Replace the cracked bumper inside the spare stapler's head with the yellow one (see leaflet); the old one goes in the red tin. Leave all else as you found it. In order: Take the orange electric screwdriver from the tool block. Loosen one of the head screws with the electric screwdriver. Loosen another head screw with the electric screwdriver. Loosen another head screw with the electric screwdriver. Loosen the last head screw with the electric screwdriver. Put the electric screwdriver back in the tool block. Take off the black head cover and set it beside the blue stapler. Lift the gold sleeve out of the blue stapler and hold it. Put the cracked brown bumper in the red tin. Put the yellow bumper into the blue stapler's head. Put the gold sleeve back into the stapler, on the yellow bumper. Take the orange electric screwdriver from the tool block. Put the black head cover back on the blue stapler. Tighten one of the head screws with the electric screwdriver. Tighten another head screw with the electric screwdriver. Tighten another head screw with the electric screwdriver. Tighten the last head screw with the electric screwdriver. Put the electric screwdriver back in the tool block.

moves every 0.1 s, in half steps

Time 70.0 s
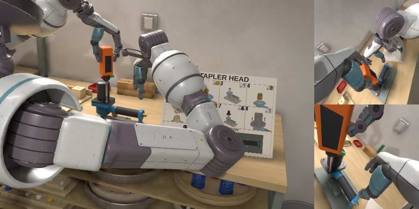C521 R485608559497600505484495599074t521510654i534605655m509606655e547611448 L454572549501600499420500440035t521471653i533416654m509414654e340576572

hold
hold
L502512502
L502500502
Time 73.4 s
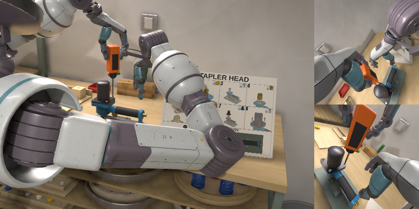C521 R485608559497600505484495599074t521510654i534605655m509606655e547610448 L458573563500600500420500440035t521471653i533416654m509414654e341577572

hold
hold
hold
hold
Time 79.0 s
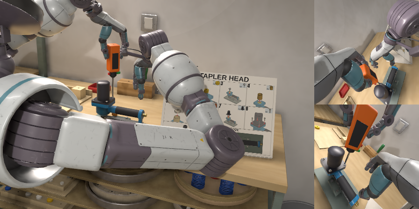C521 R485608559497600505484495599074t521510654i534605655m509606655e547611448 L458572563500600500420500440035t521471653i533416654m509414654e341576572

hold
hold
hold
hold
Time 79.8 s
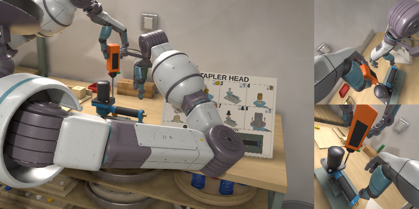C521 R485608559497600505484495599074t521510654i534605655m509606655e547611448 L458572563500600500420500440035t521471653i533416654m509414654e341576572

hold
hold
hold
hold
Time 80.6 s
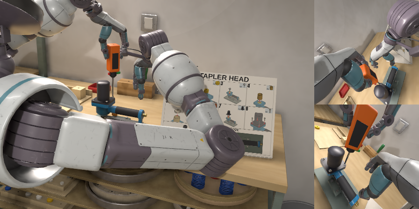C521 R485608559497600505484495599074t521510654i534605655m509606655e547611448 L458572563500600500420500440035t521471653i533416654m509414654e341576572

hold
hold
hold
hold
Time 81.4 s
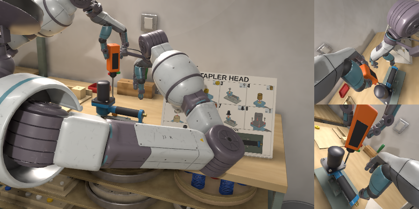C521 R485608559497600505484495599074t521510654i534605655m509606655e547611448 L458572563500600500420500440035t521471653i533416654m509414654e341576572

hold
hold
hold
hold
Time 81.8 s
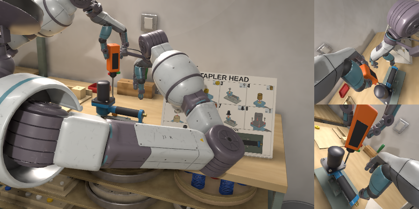C521 R485608559497600505484495599074t521510654i534605655m509606655e547611448 L458572563500600500420500440035t521471653i533416654m509414654e341576572

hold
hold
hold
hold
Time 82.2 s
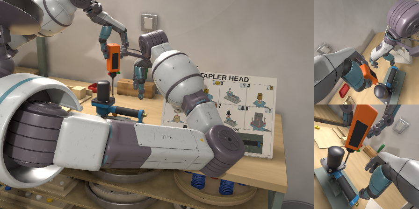C521 R485608559497600505484495599074t521510654i534605655m509606655e547611448 L458572563500600500420500440035t521471653i533416654m509414654e341576572

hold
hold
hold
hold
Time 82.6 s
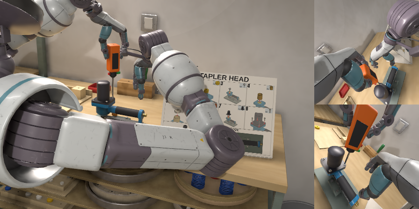C521 R485608559497600505484495599074t521510654i534605655m509606655e547611448 L458572563500600500420500440035t521471653i533416654m509414654e341576572

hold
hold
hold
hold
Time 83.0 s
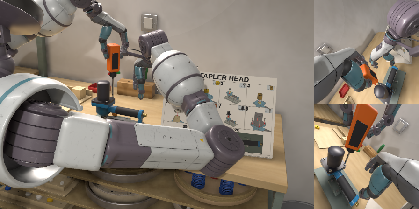C521 R485608559497600505484495599074t521510654i534605655m509606655e547611448 L458572563500600500420500440035t521471653i533416654m509414654e341576572

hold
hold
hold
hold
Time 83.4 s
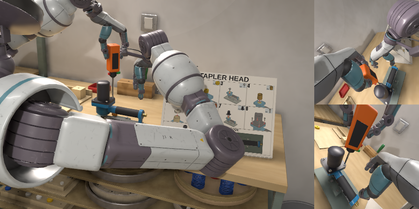C521 R485608559497600505484495599074t521510654i534605655m509606655e547611448 L458572563500600500420500440035t521471653i533416654m509414654e341576572

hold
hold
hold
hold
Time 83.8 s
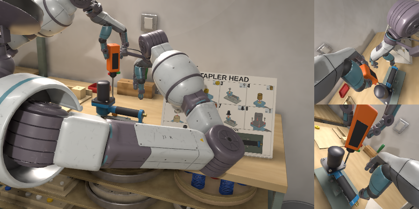C521 R485608559497600505484495599074t521510654i534605655m509606655e547611448 L458572563500600500420500440035t521471653i533416654m509414654e341576572

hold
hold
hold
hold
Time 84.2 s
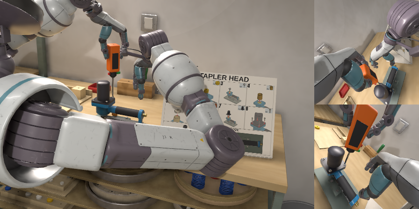C521 R485608559497600505484495599074t521510654i534605655m509606655e547611448 L458572563500600500420500440035t521471653i533416654m509414654e341576572

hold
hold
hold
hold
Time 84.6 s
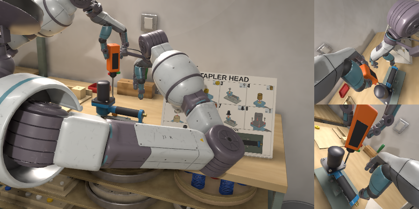C521 R485608559497600505484495599074t521510654i534605655m509606655e547611448 L458572563500600500420500440035t521471653i533416654m509414654e341576572

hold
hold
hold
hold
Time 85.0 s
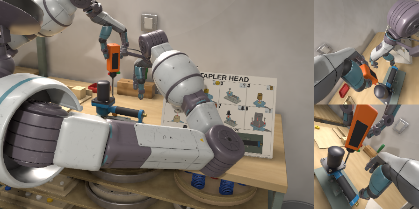C521 R485608559497600505484495599074t521510654i534605655m509606655e547611448 L458572563500600500420500440035t521471653i533416654m509414654e341576572

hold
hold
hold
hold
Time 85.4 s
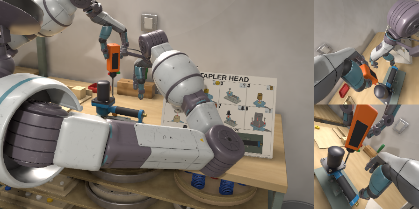C521 R485608559497600505484495599074t521510654i534605655m509606655e547611448 L458572563500600500420500440035t521471653i533416654m509414654e341576572

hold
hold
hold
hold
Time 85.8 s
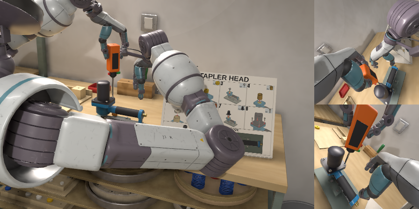C521 R485608559497600505484495599074t521510654i534605655m509606655e547611448 L458572563500600500420500440035t521471653i533416654m509414654e341576572

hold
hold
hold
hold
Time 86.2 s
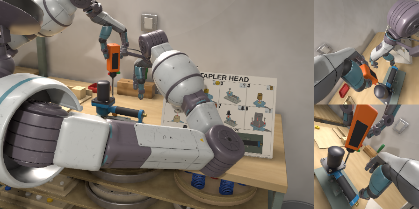C521 R485608559497600505484495599074t521510654i534605655m509606655e547611448 L458572563500600500420500440035t521471653i533416654m509414654e341576572

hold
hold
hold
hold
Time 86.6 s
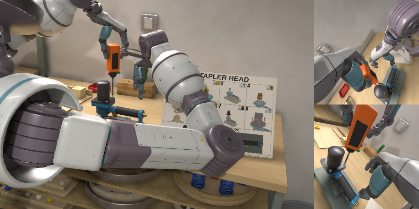C521 R485608559497600505484495599074t521510654i534605655m509606655e547611448 L458572563500600500420500440035t521471653i533416654m509414654e341576572

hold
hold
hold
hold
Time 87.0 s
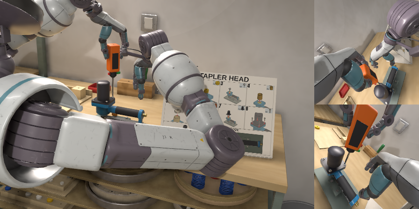C521 R485608559497600505484495599074t521510654i534605655m509606655e547611448 L458572563500600500420500440035t521471653i533416654m509414654e341576572

Rt500501500i500499500m500498500 L501512504
Rt500502500 L501500504
Rt501512499i499494499m500494499 L501488504
Rt500502500i500499500m500499500 L500476502
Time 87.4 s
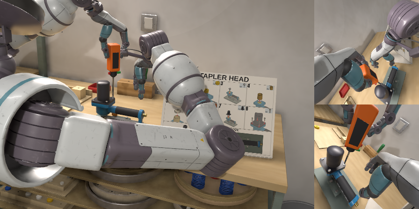C521 R485609560497600504484495599065t522517653i533602654m509602654e547611448 L459570564499600499420499440036t521471653i533416654m509414654e342576572

Rt500508500i500496500m500496500 L500466508500498500500
R498496498t499495500i500502500m500502500 L502468522500494500500
R490486500500498500500i500501500 L504484554500486498500
R480470502498496500500 L508504586500478498500
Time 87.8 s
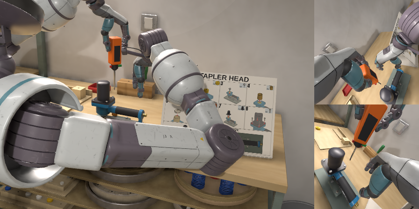C521 R484606559497600505483495598068t521514653i533603655m509603654e546610448 L459566571500600499425499434036t521471653i533416654m509414654e343573572

R470452502498494498500t500498500 L508514604500476500500e500498500
R457438500498494498500 L507514609502474500500e502496500
R441436499497492496500 L507512609502472500500e510496500
R428446497497492496500 L508512606502474500500e518496501
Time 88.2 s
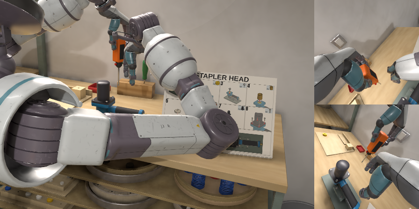C521 R473593559498600502478497598070t521513653i533603655m509603654e543602458 L461569595499600498439498421036t521471653i533416654m509414654e345573572

R416470500498492498500 L509514608502474500500e520498500
R411486501498492498500 L509512610502472500500e524494499
R413492501498492498500 L509512608504472499500e526492499
R424490498498492498500 L508510606504474499500e532494498
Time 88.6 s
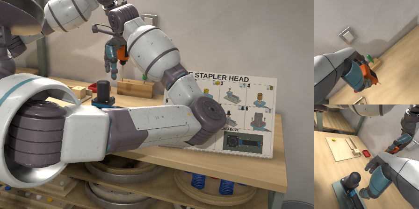C521 R455590560500600501473499596070t521513653i533603655m509603654e537598470 L463572618500600498456498410036t521471653i533416654m509414654e350571572

R447498498 L509512608504474499500e538492497
R471512499498498500500 L511512608502474500500e542486494
R490514500 L511514608502474500500e552482494
L511512608504472499500
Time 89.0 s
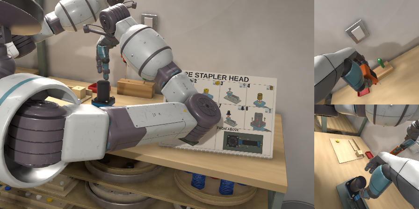C521 R449591559500600499471501596070t521513653i533603655m509603654e533598475 L464575642500600497474497404036t521471653i533416654m509414654e361568571

L510510604504474499500
L508510594504476499500
L504518564504484499500
L502526532504492499500
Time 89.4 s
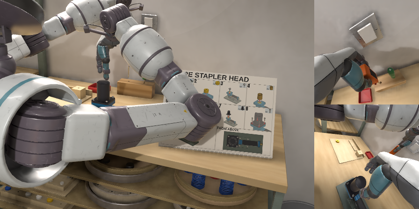C521 R449591559500600500471500596070t521513653i533603655m509603654e533598475 L466579658501600497488497401036t521471653i533416654m509414654e375565568

L500520512504496499500
hold
hold
L502496498
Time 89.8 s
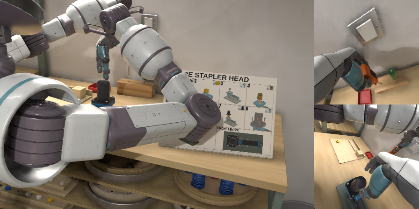C521 R449591559500600500471500596070t521513653i533603655m509603654e533598475 L466581659501600499489499401036t521471653i533416654m509414654e375566568

hold
hold
hold
hold
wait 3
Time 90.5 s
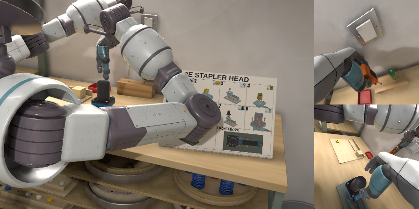C521 R449591559500600500471500596070t521513653i533603655m509603654e533598475 L466581659501600499489499401036t521471653i533416654m509414654e375567568

L500496498
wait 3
L503502506
L506506509
L506506511
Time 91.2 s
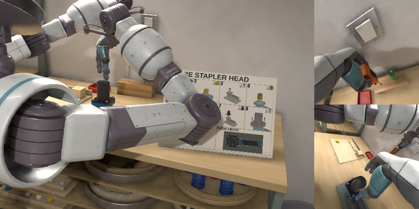C521 R449591559500600500471500596070t521513653i533603655m509603654e533598475 L466582660501600499489499401036t521471653i533416654m509414654e377566568

L506506511
L505508507
L502510502
L500512498
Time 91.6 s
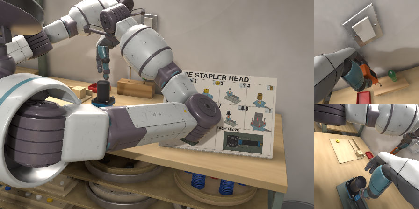C521 R449591559500600500471500596070t521513653i533603655m509603654e533598475 L468584662501600499489499401036t521471653i533416654m509414654e378567568

L498512498
L498512500
L500512502
hold
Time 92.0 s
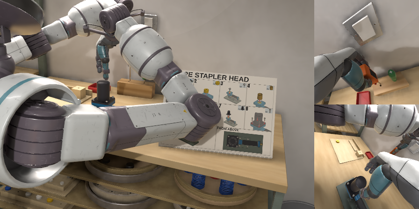C521 R449591559500600500471500596070t521513653i533603655m509603654e533598475 L467585662501600499489500401035t521471653i533416654m509414654e378568568

hold
hold
L500500502
L500488502e501486496
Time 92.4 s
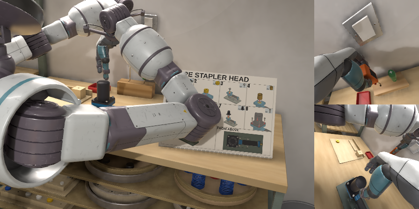C521 R449591559500600500471500596070t521513653i533603655m509603654e533598475 L467584662501600499489499401036t521471653i533416654m509414654e378568568

L500480500e504480497
R500498498 L500474498
hold
L500492498
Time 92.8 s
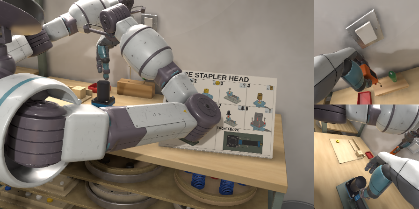C521 R449591559500600500471500596070t521513653i533603655m509603654e533598475 L467581662501600499489499401036t521471653i533416654m509414654e379565567

hold
hold
hold
L495500497
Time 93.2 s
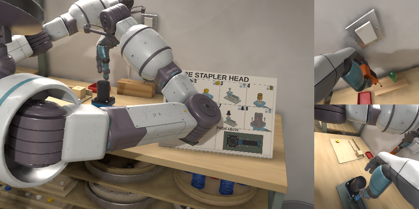C521 R449591559500600500471500596070t521513653i533603655m509603654e533598475 L467581662501600499489499401036t521471653i533416654m509414654e379565567

L491504496
L489508496
L491508498
hold
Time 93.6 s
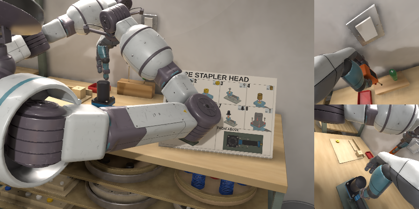C521 R449591559500600500471500596070t521513653i533603655m509603654e533598475 L465583661501600499489499401036t521471653i533416654m509414654e376567568

L500498498
hold
hold
hold
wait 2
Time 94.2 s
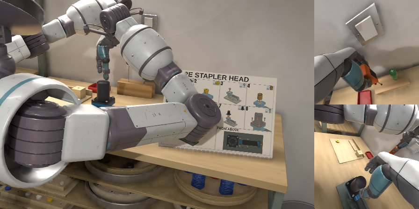C521 R449591559500600500471500596070t521513653i533603655m509603654e533598475 L465583661501600499489499401036t521471653i533416654m509414654e375567568

R495518497t500503500i500497500m500497500 L500502500
R493538493t501508500 L500508500
R495552495t500501500i500499500m500499500 L500514500
R498554500t500503500i500498500m500498500 L500516498
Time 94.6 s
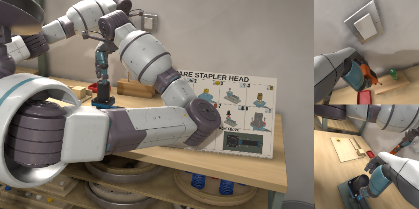C521 R448598558500600500471500596063t522518653i533601655m509601654e534602473 L465585661501600499489499401036t521471653i533416654m509414654e375568569

R500550500t500498500i500499500m500499500 L500526498
R500538498t500499500 L500540498
R500520500 L500548500
R498506500 L500550500
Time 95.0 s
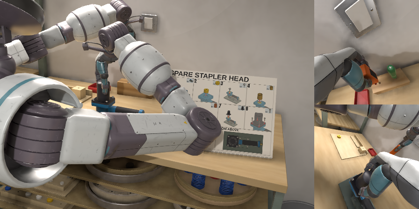C521 R448606558500600500471500596063t521516653i533600655m509600654e534607471 L466593661501600499489499401036t521471653i533416654m509414654e373573570

L500542500e486518503
L498532500
L498514498
L500504498
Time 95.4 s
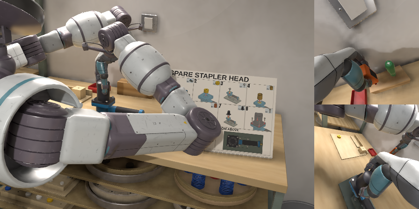C521 R448606558500600500471500596063t521516653i533600655m509600654e534607471 L465600661501600499489499401036t521471653i533416654m509414654e371577570

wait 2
Rt500503500i500497500m500497500 L500502500t502477494i499511497m499511496
Rt500505500i500495500m500495500 Lt499500500i500501500m500501500
Ri500495500 Lt500501500i500499500m500499500
Rt500504500i500495500m501496500
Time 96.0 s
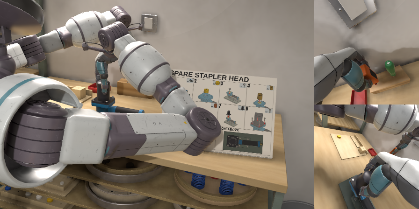C521 R448606558500600500471500596055t522520653i533595655m509596654e534607471 L465600661501600499489499401039t521473653i533415654m509413654e371577570

Rt500504500i500495500m501496500 Lt500499500i500499500m500499500
Rt500504500i500495500m500496500 Lt500500499i500499500m500499500
Rt500504500i500495500m500496500 Lt500504500i500495500m500495500
Rt500499500i500495500m500496500 Lt500508500i500490500m500491500
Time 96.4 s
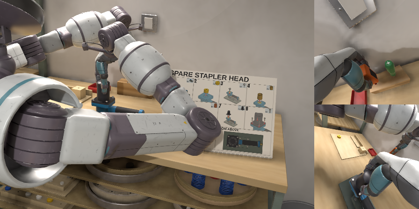C521 R448606558500600500471500596047t522523653i533590655m509591654e534607471 L465601661501600499489499401043t521475653i533413654m509410654e371577570

Ri500499500m500499501 Lt500508500i500490500m500491500
Rt500511498i500495499m500497499 L500500500t500504500i500495500m500496500
Rt502524496i499491498m499492498 Lt501500500m500501500
Rt503532493i499486497m499488496 Lt500499500m500502500
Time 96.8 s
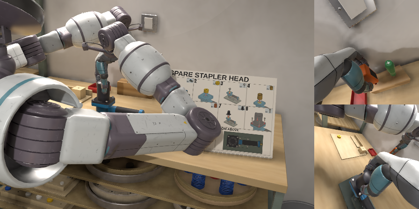C521 R448606558500600500471500596044t521525653i534588655m509590654e534608471 L465601661501600499489499401057t521481653i533404654m509403654e371577570

R500498500t503529493m499488496 L500488500
R500494500t503530492i498483496m500485495 L500468500
R500490500 L500442500
R500490500 L500422500
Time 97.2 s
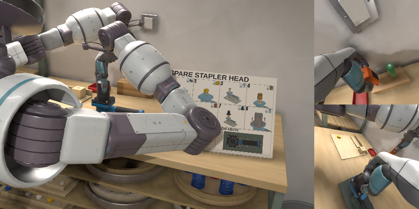C521 R448605559500600500471500596042t522526653i534588655m509589654e534607471 L465594661501600499489499401056t521480653i533404654m509404654e372574570

R500490500 L496418489
R500490500 L489432465
R500490500 L485454452e460488506
R498490500 L481474453e459496508
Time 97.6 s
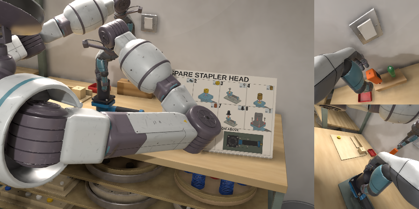C521 R448604558500600500471500596042t522526653i534588655m509590654e534606472 L464580655501600500489500401056t521480653i533404654m509404654e370567570

R500492500 L487488464e471498506
R500496500 L495498483
hold
hold
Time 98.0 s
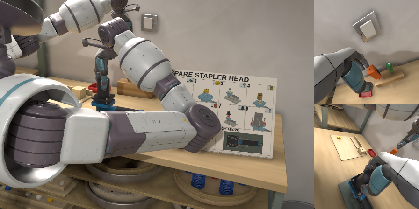C521 R448603559500600500471500596042t522526653i534588655m509590654e534606472 L462578650501600499489500401056t521480653i533404654m509404654e365567570

hold
hold
hold
Lt500503501i499495501m500505498
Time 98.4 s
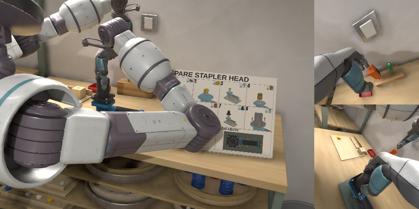C521 R448603559500600500471500596042t522526653i534588655m509590654e534606472 L462578650501600499489499401056t521480653i533404654m509404654e366567570

Lt500513502i496484502m498524485
Lt500525501i492475501m498534466
Lt501527498i491477498m500533449
Lt500520497i492483496m501517457
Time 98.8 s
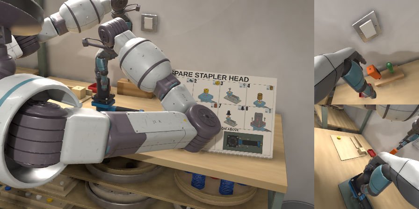C521 R448603559500600500471500596042t522526653i534588655m509590654e534606472 L462578650501600499489499401076t521507653i525377655m507443610e366567570

Li497491497m501506479
Li498496498m501502492
Lm500500495
Li499499500
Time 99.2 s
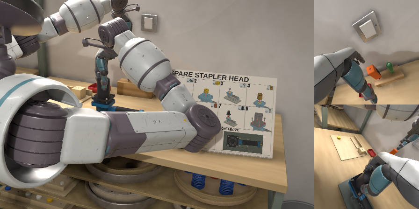C521 R448603559500600500471500596042t522526653i534588655m509590654e534606472 L462578650501600499489499401085t521514652i522371653m508446594e366567570

Lt501496501i500502501
R500486500 L494504489502504500500t501492501i500511502
R500466500 L482510469502508498500t500489501i500515502
R498450498e500464510 L465516448503512495500t500489501i500514501
